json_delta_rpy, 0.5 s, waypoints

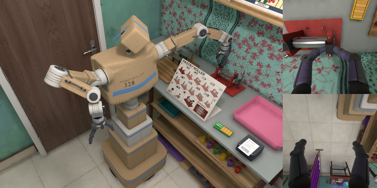R 274 -383 229, 0 0 -100, 0 100 0, 126, tips 0 -74 146, 0 74 147. L 194 783 161, 3 0 -100, -100 2 -3, 16, tips 0 16 145, 0 -17 146. Base. Camera 1074 -679 1345, -58 42 -69, 60 80 -2

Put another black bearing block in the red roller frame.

{"right": {"position": {"x": 0.0, "y": -0.1, "z": 0.0}}, "left": {"position": {"x": -0.2, "y": 0.5, "z": -18.8}, "grip": 0.01, "thumb": {"thumb_x": 0.0, "thumb_y": -31.4, "thumb_z": -18.8}, "index": {"index_x": 0.0, "index_y": 46.1, "index_z": -32.0}}, "base": {"forward": -0.1, "left": 0.0, "turn_left": 0.0}}
